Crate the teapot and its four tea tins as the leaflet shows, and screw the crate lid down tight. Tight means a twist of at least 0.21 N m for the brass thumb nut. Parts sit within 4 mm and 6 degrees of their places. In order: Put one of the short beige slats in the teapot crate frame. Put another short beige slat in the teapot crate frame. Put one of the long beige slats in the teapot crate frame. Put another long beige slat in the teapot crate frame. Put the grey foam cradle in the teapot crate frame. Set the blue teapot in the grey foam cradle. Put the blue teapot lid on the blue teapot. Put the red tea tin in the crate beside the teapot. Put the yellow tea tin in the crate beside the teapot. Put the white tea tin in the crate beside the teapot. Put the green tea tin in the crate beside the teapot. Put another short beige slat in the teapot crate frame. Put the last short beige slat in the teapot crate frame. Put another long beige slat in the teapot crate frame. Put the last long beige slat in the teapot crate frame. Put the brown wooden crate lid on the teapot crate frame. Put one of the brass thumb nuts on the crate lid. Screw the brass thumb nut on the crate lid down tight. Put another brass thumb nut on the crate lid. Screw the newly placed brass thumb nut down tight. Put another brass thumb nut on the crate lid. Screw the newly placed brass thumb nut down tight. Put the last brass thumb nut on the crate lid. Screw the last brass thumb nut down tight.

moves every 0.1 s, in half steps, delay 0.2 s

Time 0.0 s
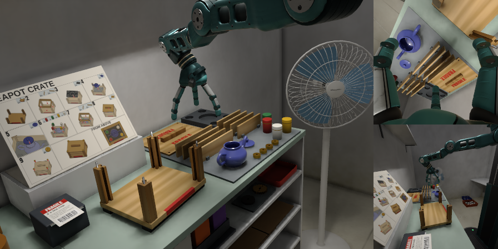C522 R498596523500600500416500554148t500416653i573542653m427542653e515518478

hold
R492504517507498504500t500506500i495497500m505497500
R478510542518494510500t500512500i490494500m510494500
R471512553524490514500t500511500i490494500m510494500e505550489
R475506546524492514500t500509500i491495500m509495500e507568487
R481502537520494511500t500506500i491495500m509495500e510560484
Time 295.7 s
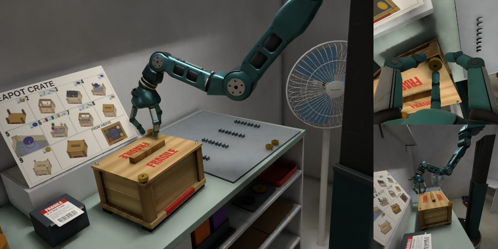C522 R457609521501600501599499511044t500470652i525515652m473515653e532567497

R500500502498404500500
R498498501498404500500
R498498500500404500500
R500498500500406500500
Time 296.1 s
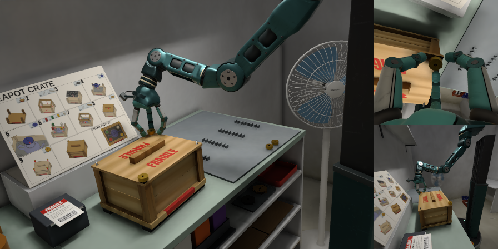C522 R457610522500600501570499572044t500470652i525515652m473515653e526559504

R500500500500414500500
R500500502500420500500
R500500500500440500500
R500498498499470498500
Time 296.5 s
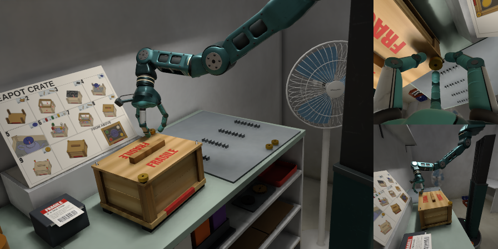C522 R457610522499600501504499600044t500470652i525515652m473515653e516544508

hold
R500498500500500500500
hold
hold
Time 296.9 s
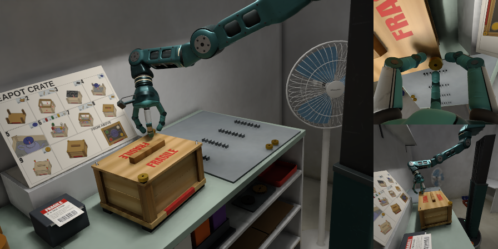C522 R457609522500600500491500600044t500470652i525515652m473515653e513538509

hold
Rt500505500i495497500m505497500
R500502500t500511500i490494500m510494500
Rt500512500i490494500m511494500
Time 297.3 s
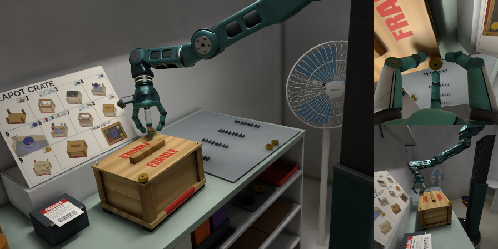C522 R457609522500600500491500600042t500471652i525514653m474515653e513538509

Rt500506500i496497500m506497500
Rt500506497i491495495m509495495
Rt500517491i478487486m522487486
Rt500526484i468481475m532481475
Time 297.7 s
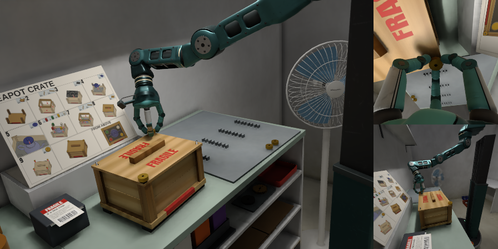C522 R457610522500600500491500600024t500480653i517510653m482510653e513538509

Rt500527483i468481474m532481474
Rt500526484i469482475m532481475
Rt500525485i469482476
hold
hold
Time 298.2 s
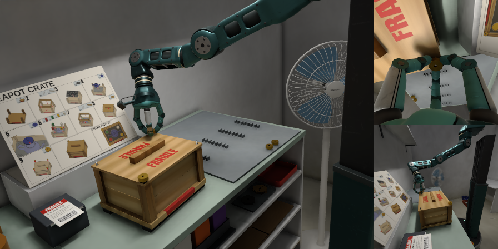C522 R457610522500600500491500600021t500482651i515509651m483510652e513538509

R501496502500514500500
R501496502500542500500
R501496502500562502500
R502496500500568502500
R502496500500570502500
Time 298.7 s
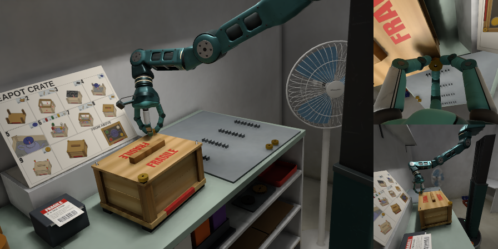C522 R457610522501600500510499599021t500482651i515509651m483510652e518548508

R502496500500570500500
R502496500500570500500
R502496500502570500500
R502496500501554502500
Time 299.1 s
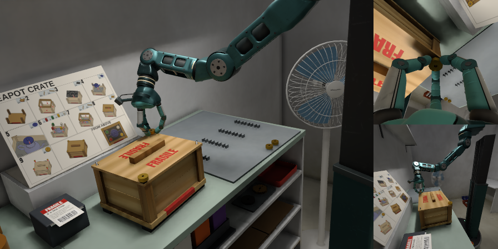C522 R457610522501600500557499582021t500482651i515509651m483510652e526558504

R502496499500526502500
R502496499500508502500
hold
hold
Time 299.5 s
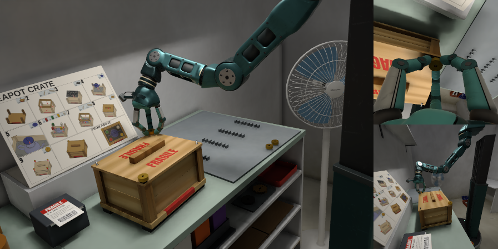C522 R457610522500600500579500561021t500482651i516509651m483510652e529563502

R502496499500530500500
R502496500500562500500
R502496499502576500500
R502496499502570500500
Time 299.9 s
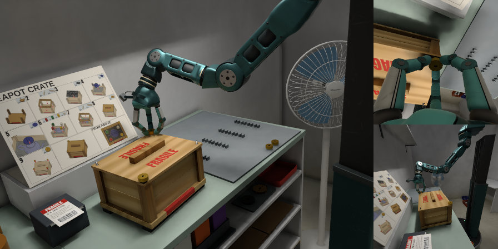C522 R457610522500600500587500549021t500482651i515509651m483510652e531565500

R500496498500546502500
hold
hold
hold
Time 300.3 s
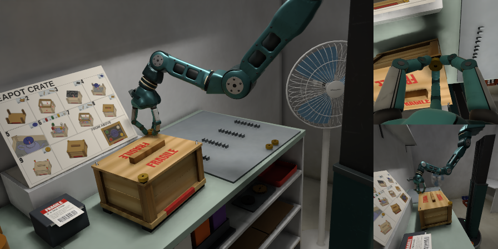C522 R457610522500600500599500511020t500482651i515509651m483510652e533568497

R500496498502518500500
R500496498502536500500
R500496498500544500500
R500496498500542500500
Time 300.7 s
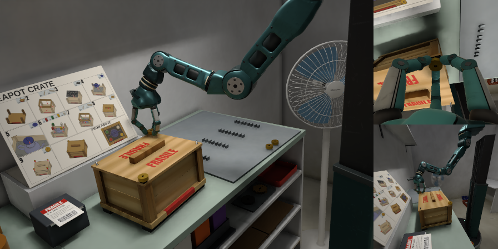C522 R457610522500600500600500504020t500482651i515509651m483510652e534569495

R500496498500528500500
hold
hold
Rt500519490i476487484m526485483
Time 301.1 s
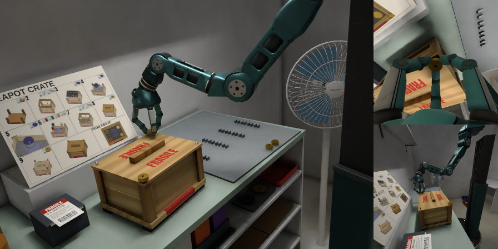C522 R457610522500600500598500481020t500482651i515509651m483510652e534569494

Rt500507497i491495496m510494496
Rt500499500i501500500m500500501
Rt500499500m499500500
Rt500498499i501501499m499501499
Rt500498499i501500499m499501499
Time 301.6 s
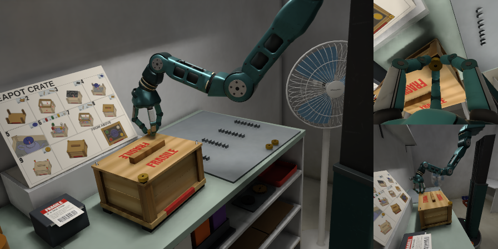C522 R457609522500600500598500481025t500480651i518510652m481511653e534569494

R500500498t500494500i505503499m495503499
Rt500494501i506504500m495503500
Rt500495502i506504501
Rt500497501i503502501m498501501
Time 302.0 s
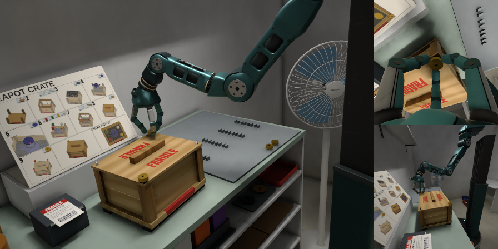C522 R457609522500600500598500480034t500475651i522513651m477513652e534569494

hold
Rt500499500
hold
R500500500
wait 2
R500500500500464500500
R500500500500428500500
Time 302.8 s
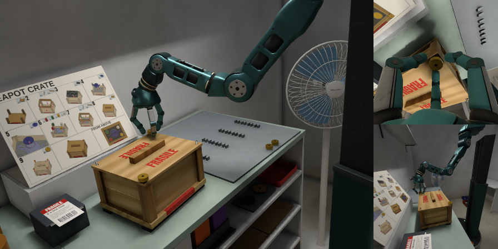C522 R457610522500600500598500480041t500472652i525514652m475514653e534569494

R500500502500412500500
R500500502500416500500
R500498502500446502500
hold
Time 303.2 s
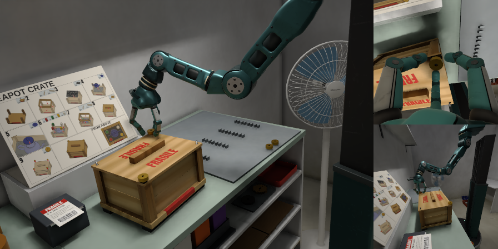C522 R457610522500600501596499529040t500472652i525514652m475514653e531566499

hold
hold
hold
Rt500502500i498499500m503498500
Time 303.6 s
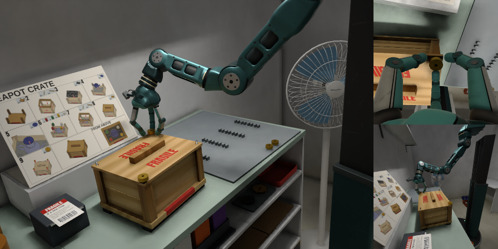C522 R457609522499600500590500544040t500472652i525514652m475514653e531565500

Rt500508500i493496500m508496500
Rt500511500i490494500m511494500
Rt500511500i490494500m509495500
Rt500505500i496498500m501500499
